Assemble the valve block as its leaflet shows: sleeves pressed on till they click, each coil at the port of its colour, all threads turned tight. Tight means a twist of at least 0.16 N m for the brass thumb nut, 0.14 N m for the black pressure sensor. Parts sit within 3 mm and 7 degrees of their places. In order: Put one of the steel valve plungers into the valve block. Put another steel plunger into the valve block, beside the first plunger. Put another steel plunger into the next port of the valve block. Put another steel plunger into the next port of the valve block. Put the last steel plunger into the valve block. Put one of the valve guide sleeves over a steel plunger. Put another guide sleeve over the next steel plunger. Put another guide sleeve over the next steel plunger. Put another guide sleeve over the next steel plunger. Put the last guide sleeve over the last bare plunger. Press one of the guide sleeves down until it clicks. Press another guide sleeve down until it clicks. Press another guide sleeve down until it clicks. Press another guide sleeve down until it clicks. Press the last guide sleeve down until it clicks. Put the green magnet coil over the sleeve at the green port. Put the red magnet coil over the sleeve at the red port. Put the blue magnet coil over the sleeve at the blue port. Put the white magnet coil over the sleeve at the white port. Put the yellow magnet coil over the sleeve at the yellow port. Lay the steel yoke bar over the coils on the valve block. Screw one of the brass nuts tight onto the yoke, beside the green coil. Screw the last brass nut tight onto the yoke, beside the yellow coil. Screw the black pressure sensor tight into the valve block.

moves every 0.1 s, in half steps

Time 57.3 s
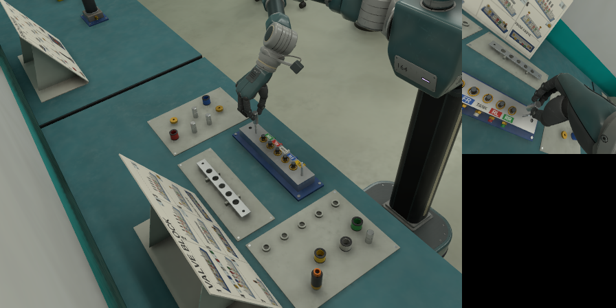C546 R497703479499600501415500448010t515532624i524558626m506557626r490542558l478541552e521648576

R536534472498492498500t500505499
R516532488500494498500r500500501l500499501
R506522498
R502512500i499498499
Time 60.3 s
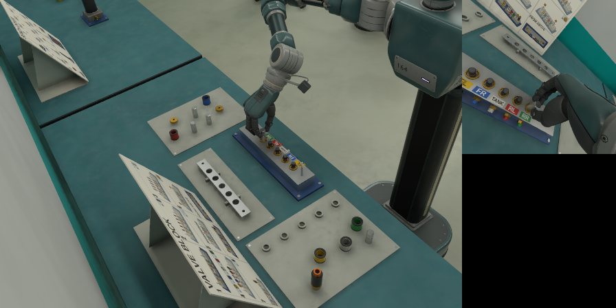C546 R500716477500600500416500445014t514530625i523560626m506559626r490542559l478540554e519652572

R500466502t500495500i500506500m500507500r500500501l501500501
R482456516500504500500t501491500i500511500m500513500r500500502l501499502
R458454536500510500500i500510500r499500503l501499504
R436468553500514500500t500496500r499500503l501499504
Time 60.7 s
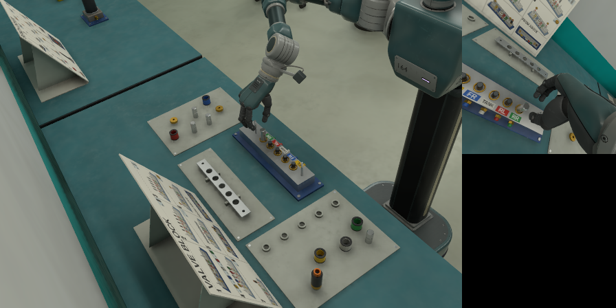C546 R496708480500600500415500448033t515522625i523570626m506570626r490542561l478540556e521651576

R423484563500516500500t500499500r500500502l500500503
R417494567500518500500m500501499r500500502l500500502
R417498567500518500500r500500502
R417498567500518502500
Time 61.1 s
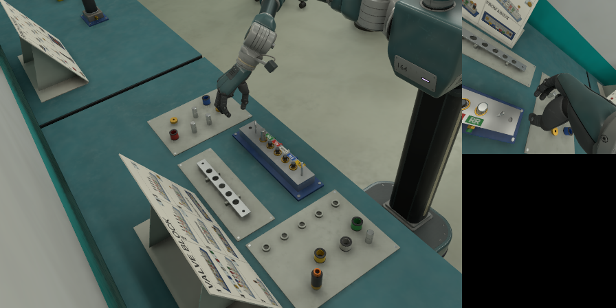C546 R479706494501600500409501459036t515521625i523572626m506572625r490542564l478539559e528651583

R417500567500518502500r500499501
R417500567500518502500r500499501
R417504567500518500500
R417510567500518500500r500499501
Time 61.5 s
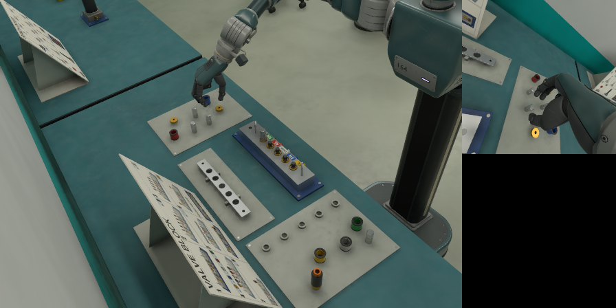C546 R461707508500600500404500471037t515521625i523572626m506573625r490541565l478539559e530652585

R421518563500518502500
R434532553502516502500
R450544540502514502500
R472546524500512502500
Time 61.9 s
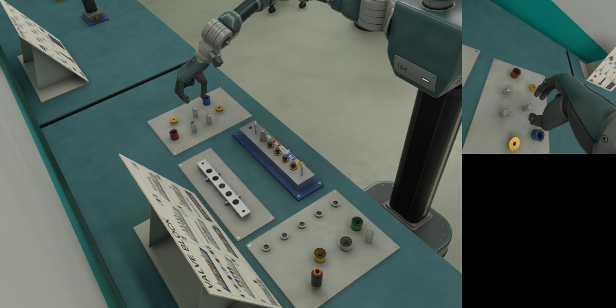C546 R446714520501600500402501482037t515521625i523572626m506573625r490540566l478539559e528653583

R490538510500508502500
R502524502
R504512498
hold
